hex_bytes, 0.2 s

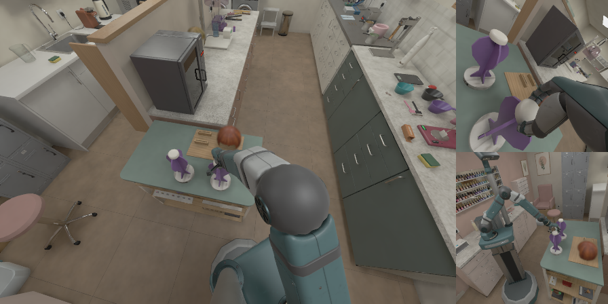R -53 700 385, 0 100 1, -38 -1 93, 48, tips 15 15 124, 21 78 125, 5 79 125. Base. Head 63 57. Camera 971, 0 84 54, 100 0 0

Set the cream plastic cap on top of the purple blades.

7F780080A800800800A69800800800800800800800800800800800800800800
